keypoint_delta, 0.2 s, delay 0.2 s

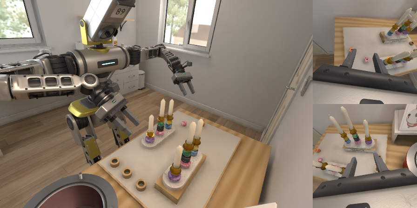R -58 340 454, 74 62 -25, -32 0 -95, 50. L 210 351 824, 40 61 -68, -86 0 -51, 50. Base. Camera 1372, 4 47 88, 100 -7 0

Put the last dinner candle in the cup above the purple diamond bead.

R500511498500498498499498498 L500500500 B500500500
